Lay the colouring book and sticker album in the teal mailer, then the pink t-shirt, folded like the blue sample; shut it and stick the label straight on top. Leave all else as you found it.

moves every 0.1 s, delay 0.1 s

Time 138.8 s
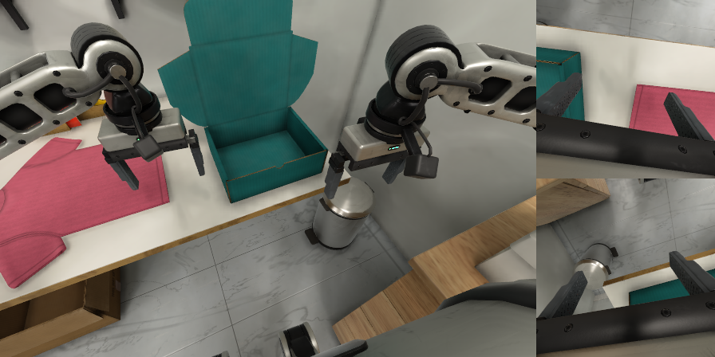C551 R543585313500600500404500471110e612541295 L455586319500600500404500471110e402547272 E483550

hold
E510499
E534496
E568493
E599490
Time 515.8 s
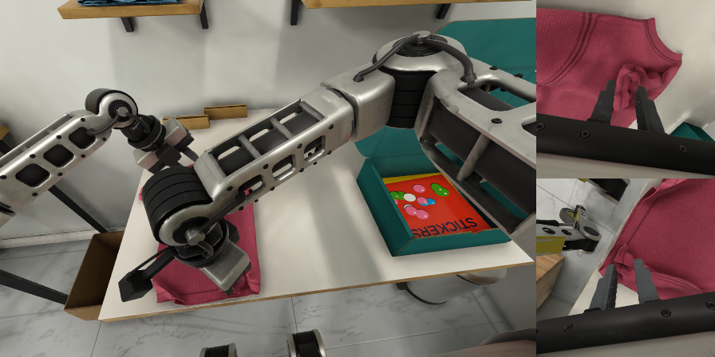C551 R482605280503600500422503562025e543536313 L458606342540590517575457551027e400567271 E492550

R493493501500514504500 L489491499500500504500
R493494501500514504500 L489491499499500504500
R493495500501514504500 L489492499499499504503
R493495500501515504500 L489493499500499505500
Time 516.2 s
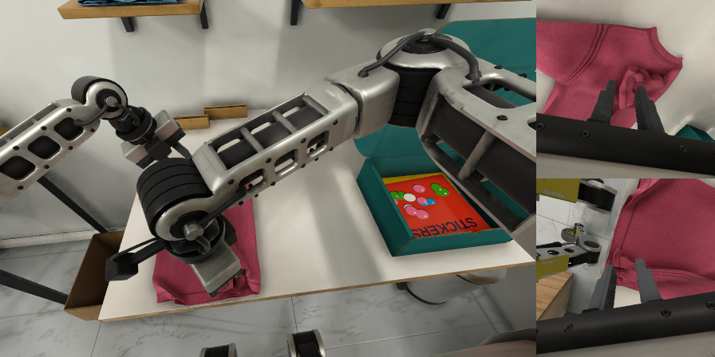C551 R479602280497600501437498578027e543535313 L453602342535592517577461551027e398564271 E492550

R492495500500514504500 L488494498500500505500
R492496500500514504500 L488494498499500505500
R492498500501514504500 L489496499499500505500
R492498499501514504500 L489498499499500505500
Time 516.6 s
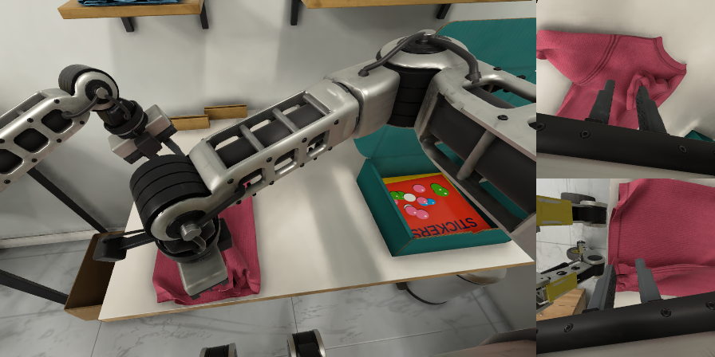C551 R476600280492600503456494590027e543536313 L448599341528595517579468552030e397561271 E492550

R492499499500514505500 L489499499500499504503
R491500500500514505500 L490500499500499504500
R491500500500515504503 L490501498499500505500
R491500499499515504500 L490501498499500505500
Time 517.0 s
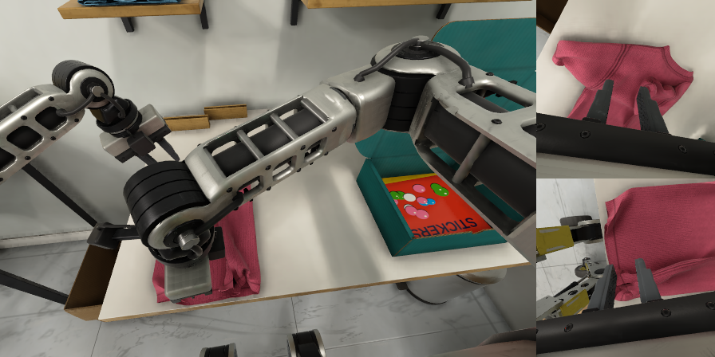C551 R472600280486599506478491597027e542537313 L443599340521596516581473553033e395559271 E492550

R491501499499514505500 L490501498499500505500
R491502499500514505500 L491501498499500505500
R491502498500514504500 L491501498499500504503
R491503498500514504500 L490501497499500504500
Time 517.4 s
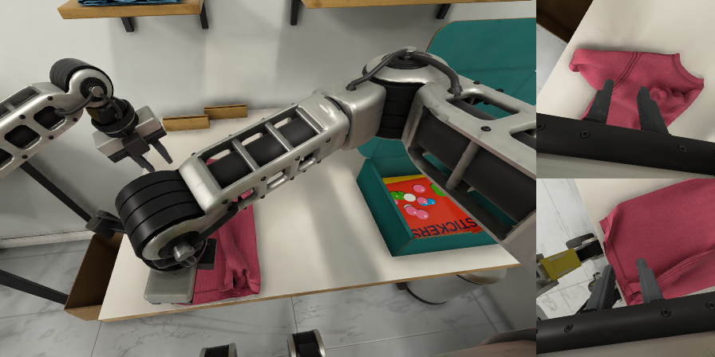C551 R468600279481598509500491600030e540539312 L439600339514598515582480553033e395558271 E492550

R491503499499514505500 L490502497500500505500
R490504498499514505500 L491502498500500505500
R489504498500514505500 L492503497499500505500
R490505498500514504500 L492504497499500505500
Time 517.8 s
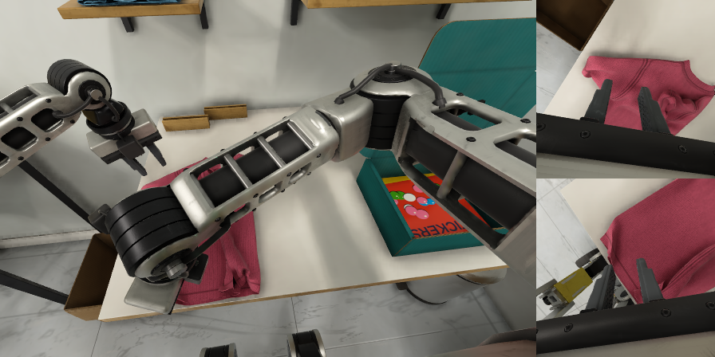C551 R464602279476596513523493597030e537543311 L435600338507599514584487553036e394557270 E492550

R490505498499514504500 L492505497499500504500
R490506498500514505500 L492505497499500504500
R490506497500513504500 L492506497499500505500
R491506498500512504500 L493506497500500504500
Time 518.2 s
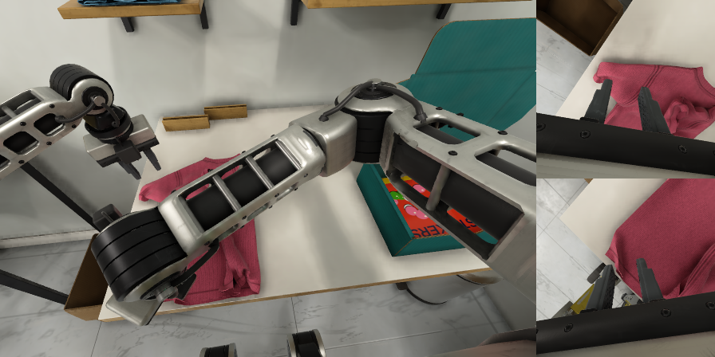C551 R459604278473595518544496590030e534547309 L431603337500599513584493553036e393557269 E492550

R492506498499511504500 L494505497500500503500
R493505498499509503500e494504497 L495505498499500503500
R494505499500508502500 L496505498499500503500
R495504499500506502500 L497504498500500502500
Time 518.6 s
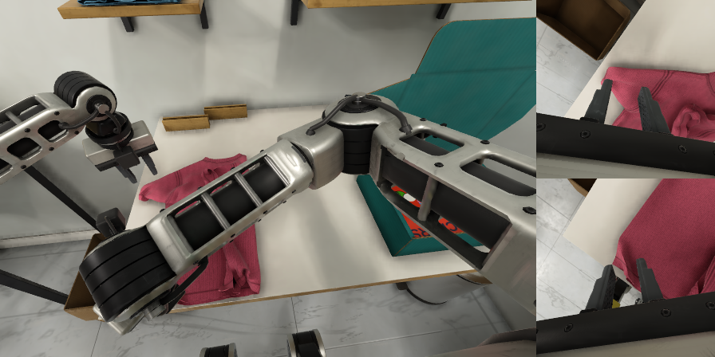C551 R456607277471593521557499582030e530550307 L429605336495599512585498553036e393557269 E492550

R497503498500504502500 L498502499500500501500
L499501500500500501500
hold
hold
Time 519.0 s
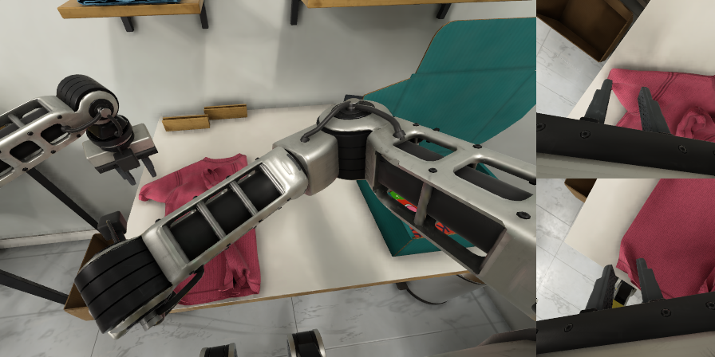C551 R454608276471593523562500579030e529551306 L428606335493599512585500553036e393557269 E492550

R500501501 L500500500500501500500
R499503502500500499500 L500501499500502500497
R499505502 L499502499500503500500
R499506502499500499497 L499503499500504500497
